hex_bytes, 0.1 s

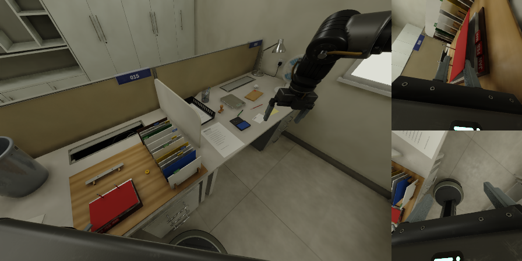R 347 348 399, 0 100 0, 99 0 -12, 110. L -457 713 84, 36 11 93, 13 98 -17, 29. Base. Camera 776, 0 72 69, 100 0 0

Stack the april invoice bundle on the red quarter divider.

800800800800800800000800800800800800800ACB800800800
